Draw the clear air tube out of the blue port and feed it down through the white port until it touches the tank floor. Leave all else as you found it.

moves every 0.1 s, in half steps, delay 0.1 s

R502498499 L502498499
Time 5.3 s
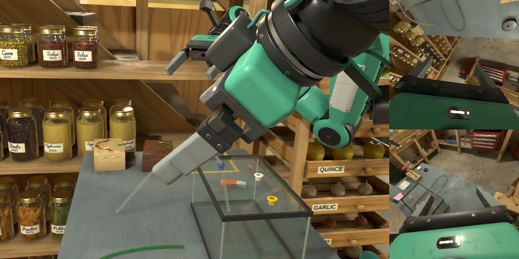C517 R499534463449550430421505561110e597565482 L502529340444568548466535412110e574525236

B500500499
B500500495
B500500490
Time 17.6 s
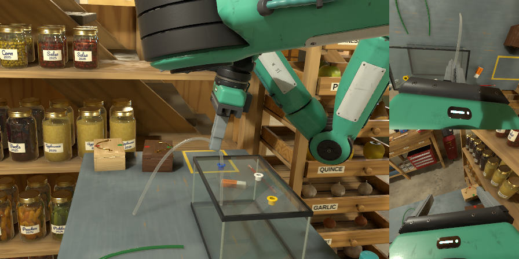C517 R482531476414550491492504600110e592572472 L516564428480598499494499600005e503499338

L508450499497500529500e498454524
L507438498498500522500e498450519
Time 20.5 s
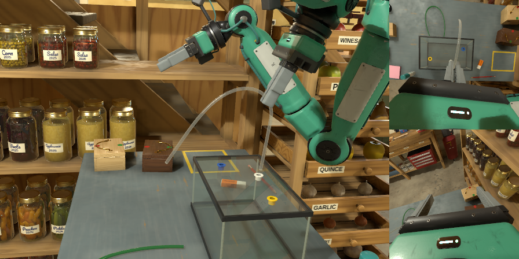C517 R482531476414550491492504600110e591573472 L538539418457590498495500600005e503477347

hold
hold
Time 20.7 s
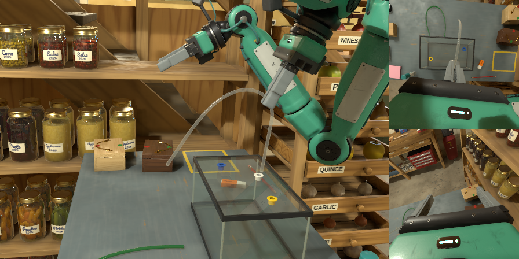C517 R482531476414550491492504600110e591573472 L538539417457590498495500600005e503478347

hold
hold
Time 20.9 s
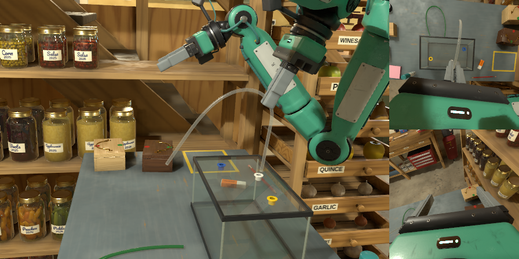C517 R482531476414550491492504600110e591573472 L538539417457590498495500600005e503478347

hold
hold
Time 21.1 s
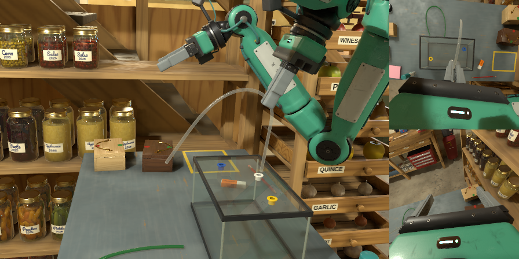C517 R482531476414550491492504600110e591573472 L538539417457590498495500600005e503478347

L501502496
L499504494
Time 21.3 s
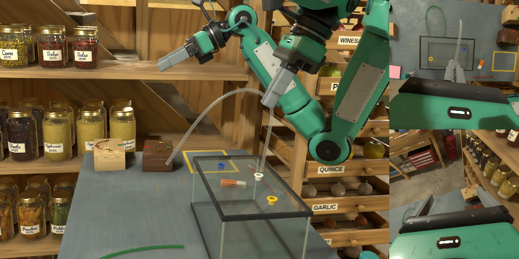C517 R482531476414550491492504600110e591573472 L538540417457590498495500600005e503478347

L498506496
L498508496
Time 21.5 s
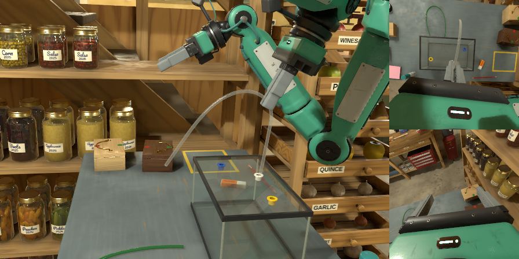C517 R482531476414550491492504600110e591573472 L538540417457590498495500600005e503478346

L497508497
L497508497
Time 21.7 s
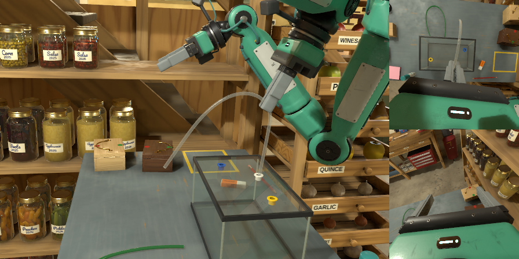C517 R482531476414550491492504600110e591573472 L537541417457590498495500600005e503478346

L497510497
L498514496
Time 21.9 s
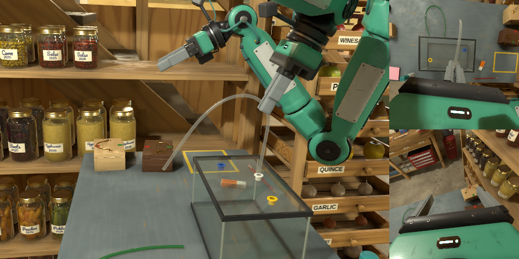C517 R482531476414550491492504600110e591573472 L536542417457590498495500600005e503479346

L498516496
L500516497
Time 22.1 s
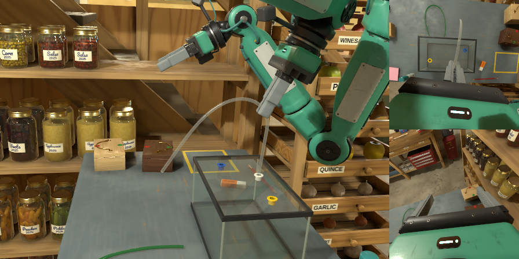C517 R482531476414550491492504600110e591573472 L536544417457590498495500600005e503480345

L501514498
L504514498
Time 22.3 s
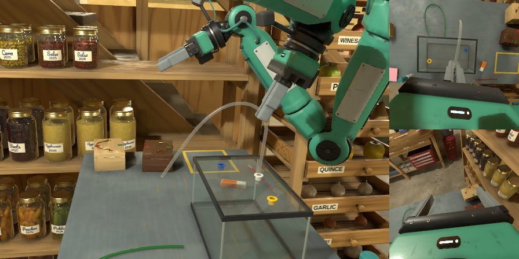C517 R482531476414550491492504600110e591573472 L536546417457590498495500600005e503481345

hold
hold
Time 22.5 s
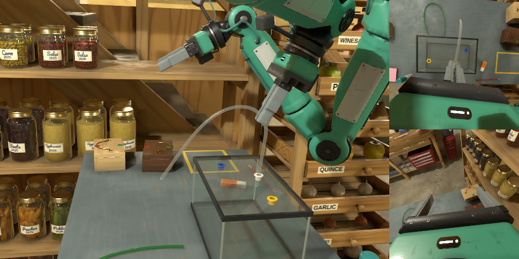C517 R482531476414550491492504600110e591573472 L536548417457590497495500600005e503482346

L501498498
hold
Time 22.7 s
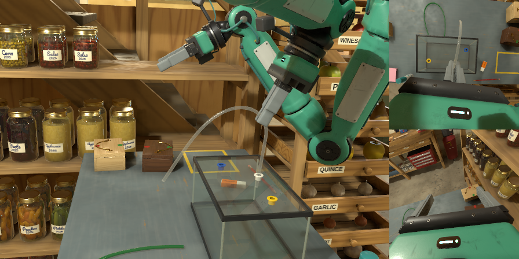C517 R482531476414550491492504600110e591573472 L536548417457590498495500600005e503482346

hold
hold
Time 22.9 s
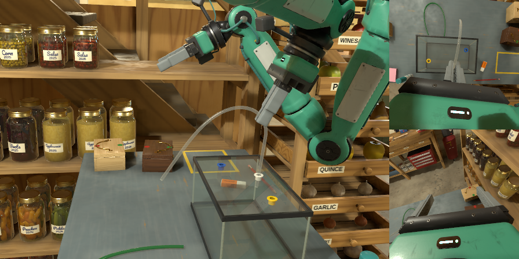C517 R482531476414550491492504600110e591573472 L536548417457590498495500600005e503482346

hold
hold
hold
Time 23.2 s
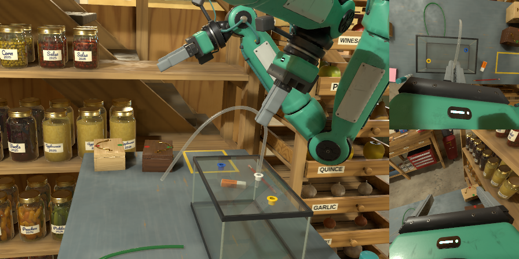C517 R482531476414550491492504600110e591573472 L536548417457590498495500600005e503482346

hold
L500516497500500497500e498506493
L497534497501498493500e499516492
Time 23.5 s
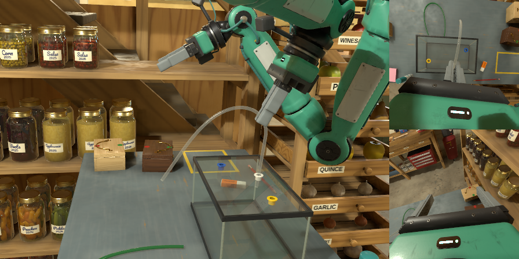C517 R482531476414550491492504600110e591573472 L536548417457590498495500600005e503482346

L497546497502498491500
L495550496502500488500
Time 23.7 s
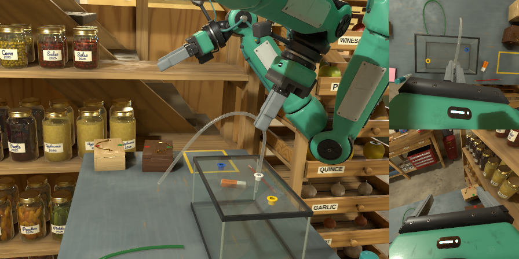C517 R482531476414550491492504600110e592572472 L535551417459591497494500600005e503483345

L494552498502502488500
L494552498502500488500
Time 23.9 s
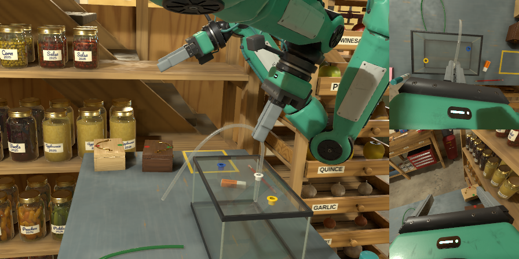C517 R482531476414550491492504600110e592572472 L535557417463593498494500600005e502487343

L497548497502500491500
L497542497502500491500
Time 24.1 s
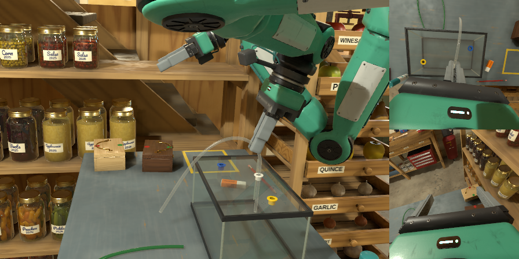C517 R482531476414550491492504600110e592572472 L534562417467594498494500600005e502491341

L498528499
L501518498e500506497
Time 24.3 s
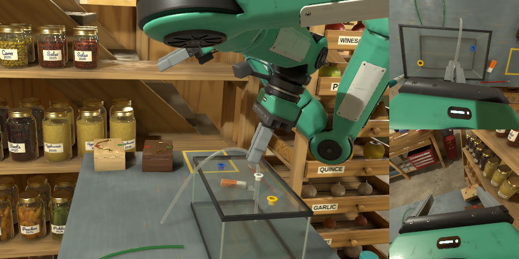C517 R482531476414550491492504600110e592572472 L534567417470595498494500600005e502494340

L503512497
L501512498
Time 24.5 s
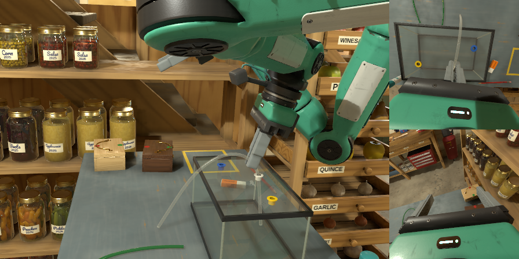C517 R482531476414550491492504600110e592572472 L534569417471596498494500600005e503495339

hold
hold
